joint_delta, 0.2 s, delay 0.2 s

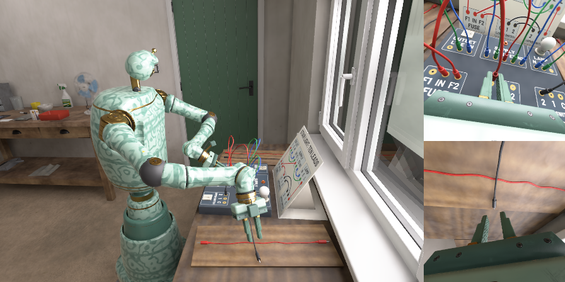R joints 78 44 -81 68 82 -94 119, 612 -422 87, 20 -36 -91, 88 47 0, 26. L joints 73 16 -107 114 45 -119 -33, 470 24 92, 83 1 -56, 1 -100 0, 11. Torso joints 315. Base. Camera 623 -1115 717, -17 91 -37, 98 16 -7

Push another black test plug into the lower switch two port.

R456467462471348570547507 L494500490489489517498489 B500500500
